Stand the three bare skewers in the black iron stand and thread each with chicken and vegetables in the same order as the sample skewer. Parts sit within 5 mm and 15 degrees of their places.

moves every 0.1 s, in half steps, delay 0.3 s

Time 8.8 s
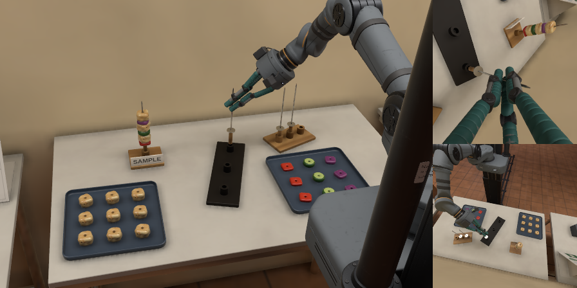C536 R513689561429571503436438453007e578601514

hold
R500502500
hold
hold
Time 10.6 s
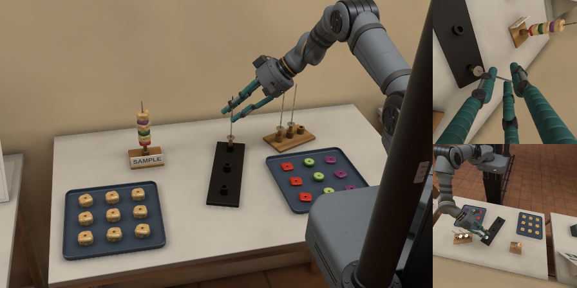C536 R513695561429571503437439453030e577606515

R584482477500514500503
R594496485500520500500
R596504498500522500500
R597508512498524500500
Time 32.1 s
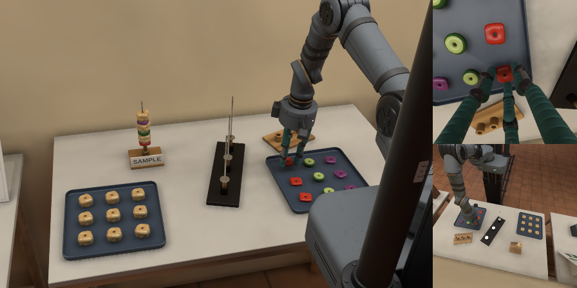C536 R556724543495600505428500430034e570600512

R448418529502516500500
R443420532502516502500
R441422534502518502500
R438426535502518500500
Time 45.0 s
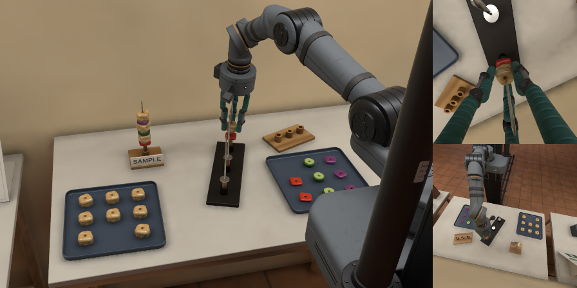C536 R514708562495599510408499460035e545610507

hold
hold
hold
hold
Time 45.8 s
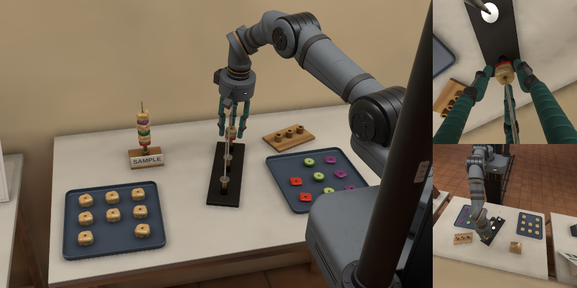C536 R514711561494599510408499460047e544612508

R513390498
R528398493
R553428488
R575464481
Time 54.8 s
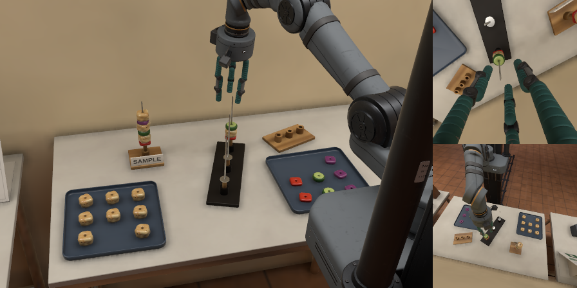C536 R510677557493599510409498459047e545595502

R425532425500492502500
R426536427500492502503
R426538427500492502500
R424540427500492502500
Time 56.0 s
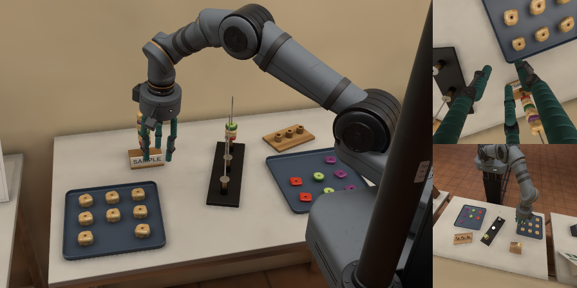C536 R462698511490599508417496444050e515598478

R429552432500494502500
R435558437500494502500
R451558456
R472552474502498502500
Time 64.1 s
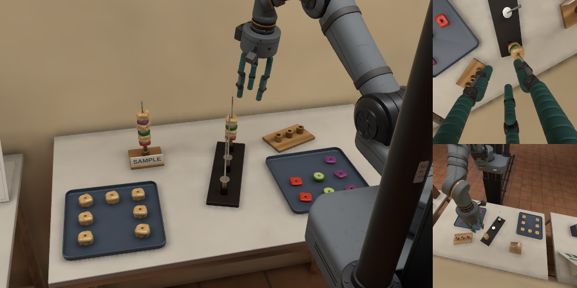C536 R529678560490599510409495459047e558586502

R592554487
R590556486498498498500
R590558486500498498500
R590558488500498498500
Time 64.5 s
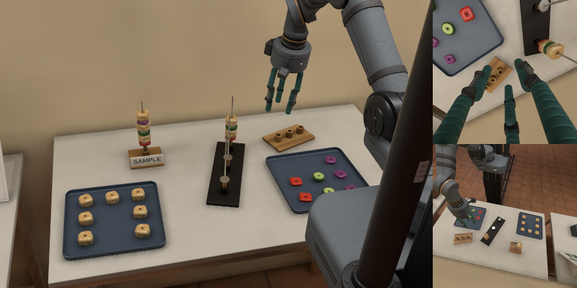C536 R549687557492599510410497457050e570582503

R588560488500498498500
R586564488500498498503
R581568489500498498503
R573570489
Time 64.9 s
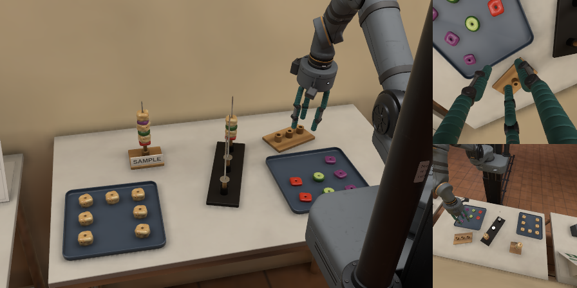C536 R569700554493599510410498456050e581584506

R552564493500500498500
R531554496500500498500
R513530498
hold
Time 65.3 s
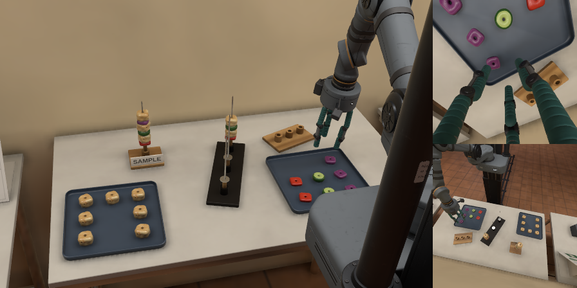C536 R586714552494599510411499455053e592592512

hold
hold
R500514502
R502526502500502500500
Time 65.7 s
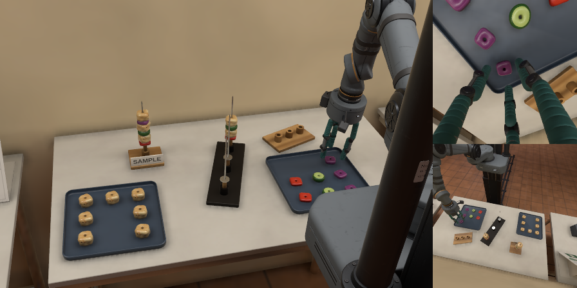C536 R590722551494599510411499455053e595597515

R500530502
R500524502500502500500
R500516502500502500500
R500510502500502500475
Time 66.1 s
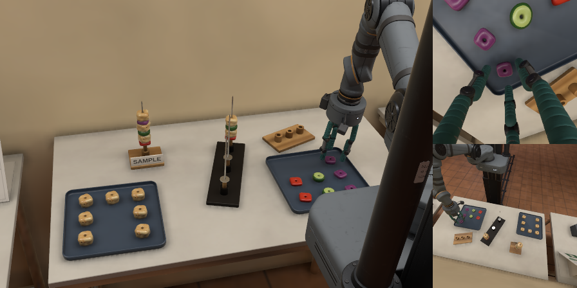C536 R590724551495599510411500455053e595600516

hold
hold
R500500500502498500500
hold
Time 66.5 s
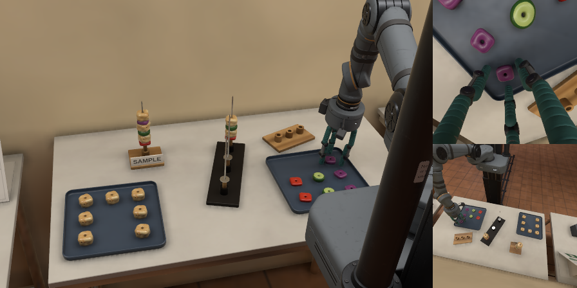C536 R590728552495599510410499456053e595603517

R500500500
hold
R500496500
R500474498
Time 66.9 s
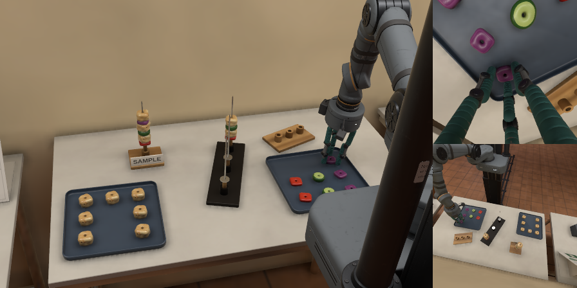C536 R590729552495599510410500456034e595603517

R497446495
R478424498
R455416504498502500500
R429422509
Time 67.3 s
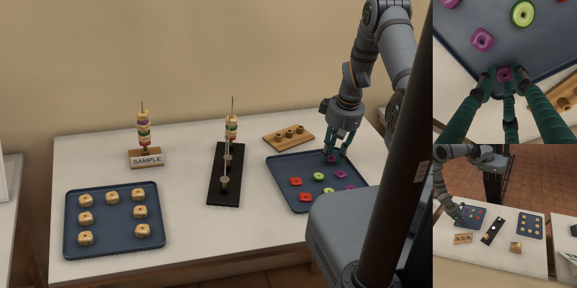C536 R590728552495599510410500456033e595601516

R412432516
R403438518
R403438518500502500500
R405438519
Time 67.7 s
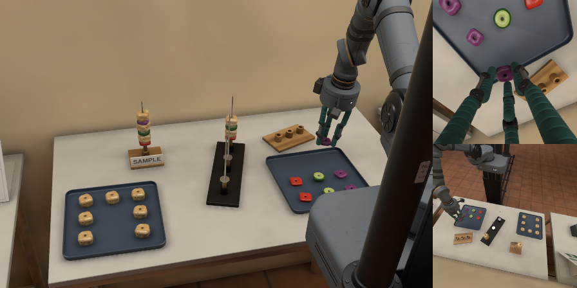C536 R582710552494599510410499457033e589589510

R405438519500502500500
R405440519500502500500
R403442520500502500500
R401446520500502500500
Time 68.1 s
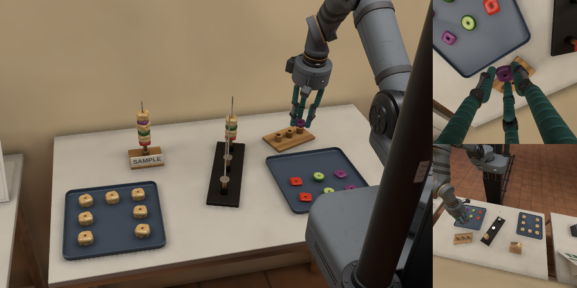C536 R561696556495599510410500457033e575584506

R399450520
R396456521502502500500
R398464522
R411478520
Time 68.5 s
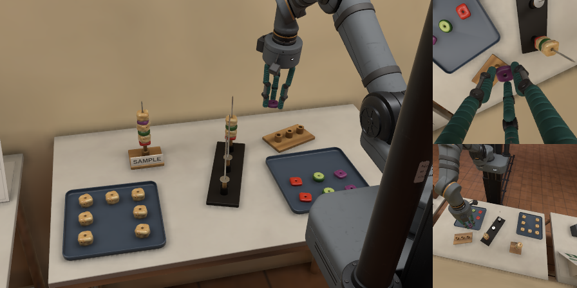C536 R540683560495599510409500459033e563586503

R430490517
R463498511
R489500504
hold
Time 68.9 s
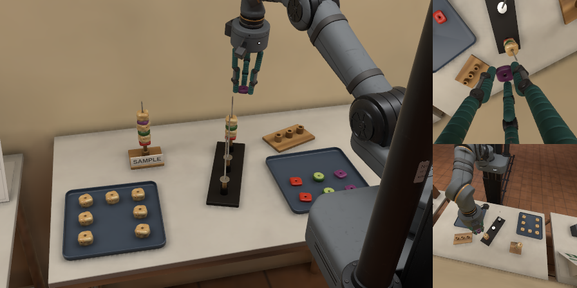C536 R519675564496599510408500460033e549597505

hold
R498506491
R495510481
R498512479
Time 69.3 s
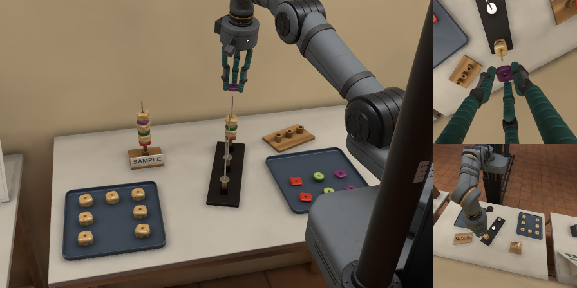C536 R515674565495599510408500460033e545603506

R501510484
R501518492
R500526498
R500536500
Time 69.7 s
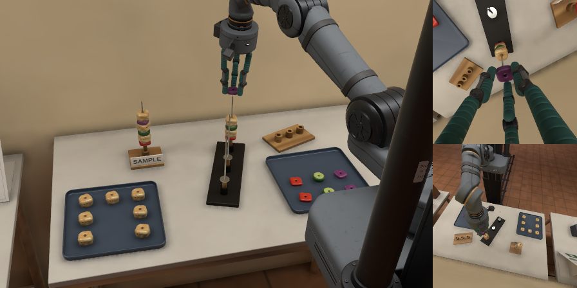C536 R514676563495599511408500460033e546598504

R500542500
R498554500
R498562500
R500550502
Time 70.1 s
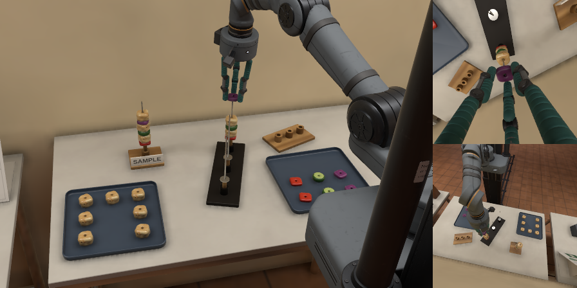C536 R514680562495599510408500460033e546598504

R500532502
R500518500
R500510500500500500514
hold
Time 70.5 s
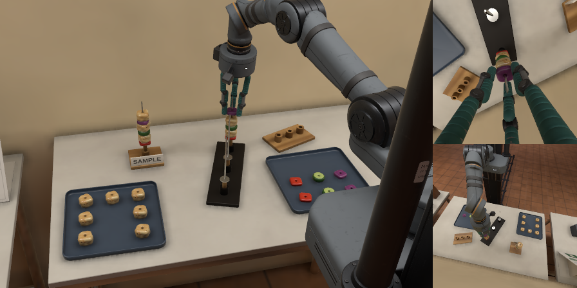C536 R514693562495599510408500460033e545602505

hold
hold
hold
hold
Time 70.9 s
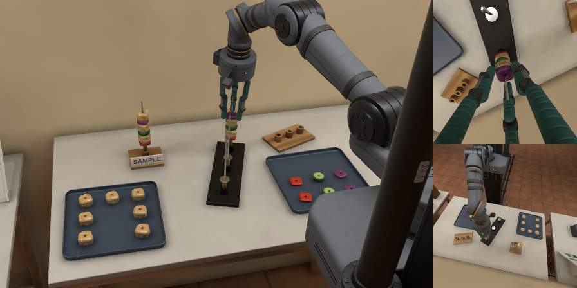C536 R514696562495599510408500460040e545604506

R498470498
R495438495
R481416482502498502500
R464418467502496502500
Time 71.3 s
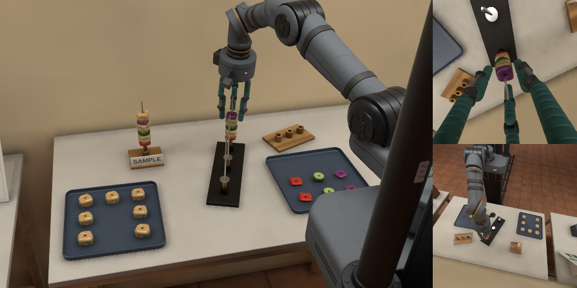C536 R514695561495599510408500460047e545604506

R441440448502494502500
R425468435499490504500
R418494430501490504500
R418510430501490504500
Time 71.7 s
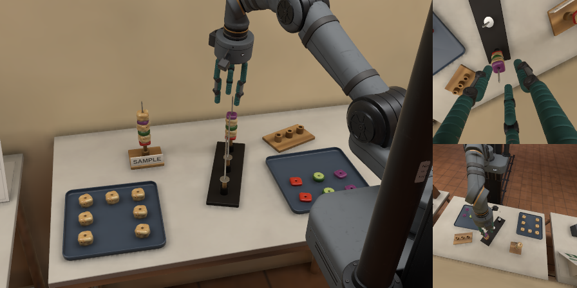C536 R510680558494599511409499459047e544594501

R418520428501488504500
R420524428503488507500
R420530428503488507500
R422532430503490507503
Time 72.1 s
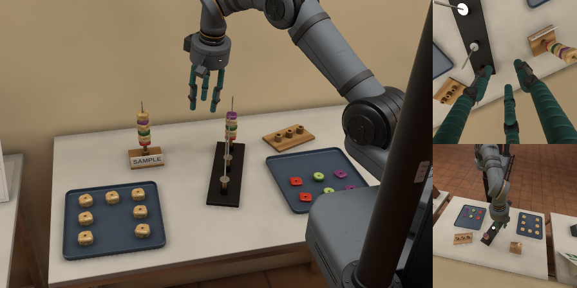C536 R493677544490599512412497452047e537588492

R422534430503488507500
R422536430503488507500
R421538432503488507500
R422538430503488507500
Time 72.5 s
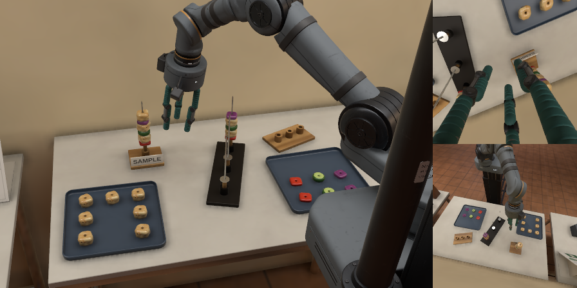C536 R474684527484598513417494444050e528588484

R423540433503488507500
R423540431502488509500
R423538433502488509500
R423538433503490507500
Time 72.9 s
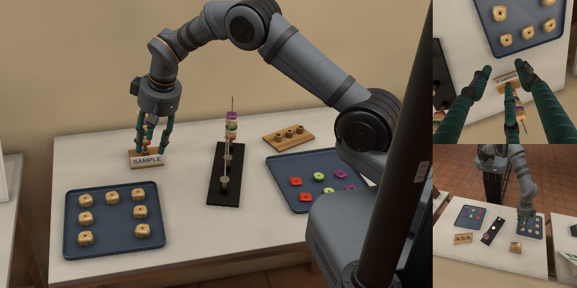C536 R457693512479597513423492437050e518592476

R421540432503490507500
R423544433503490507500
R427550435503490507500
R433554443503490507500
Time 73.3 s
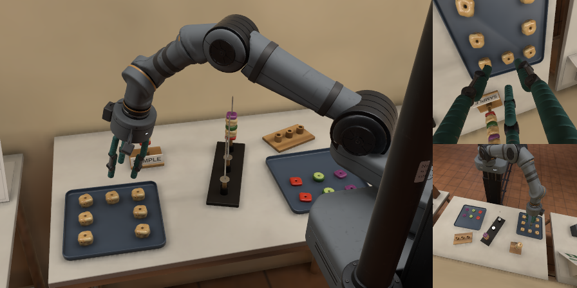C536 R442700499474596513428490431050e507600468

R450554460
R470550476
R487532492
R496510499500498502500
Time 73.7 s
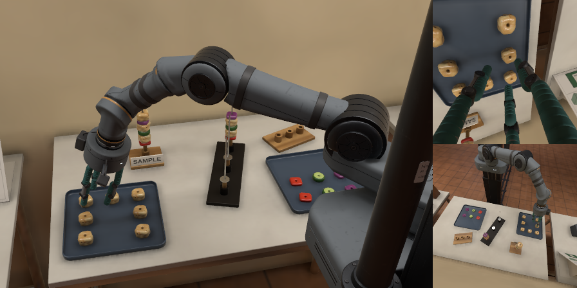C536 R425712484469594513434489426050e497612459

hold
hold
R495516503
R489532504500500498500
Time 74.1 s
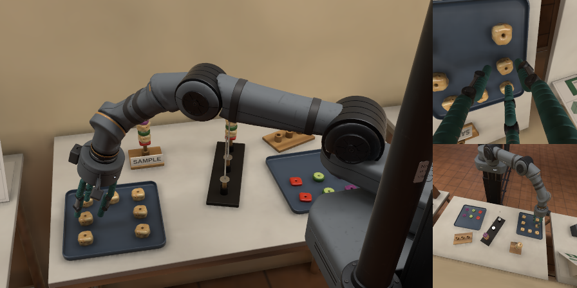C536 R422718482469594512435488425050e494620456

R489538504
R489530504
R493520505500502502500
R495512503500504502478
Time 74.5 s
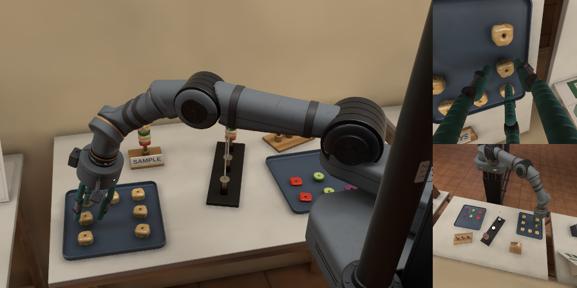C536 R421722482469594512435488425050e493624456

R498506502500502500500
R498502500500498500500
R498500500
hold
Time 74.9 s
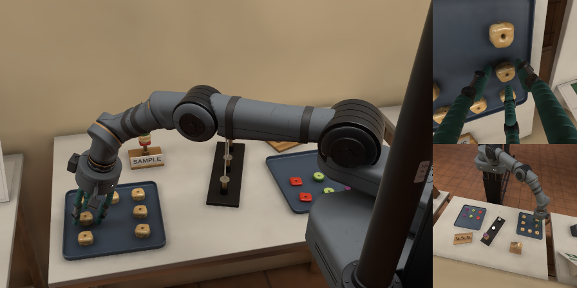C536 R420726483469594512434488426049e493631456

hold
hold
hold
hold
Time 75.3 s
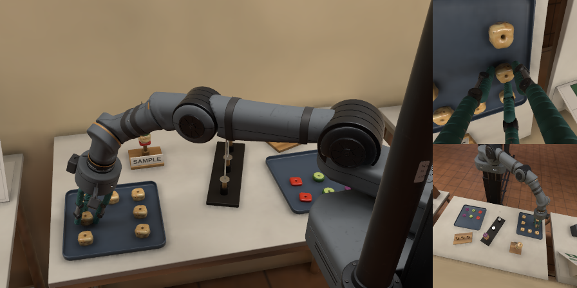C536 R419726483469594512435488425037e493632456

R509476498
R519450497
R539432509500502500500
R556430527500506498500
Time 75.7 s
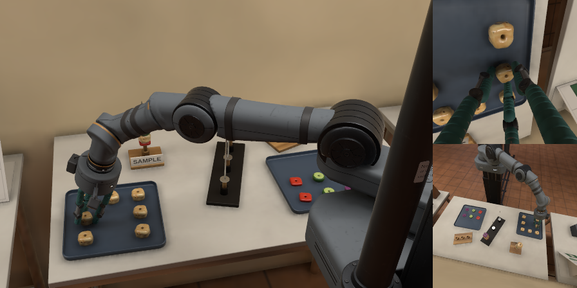C536 R420726483469594512435488425035e493632456

R568440549498508498500
R574454563498510498500e552442546
R576462571498510498500e556452549
R578462572498510498500
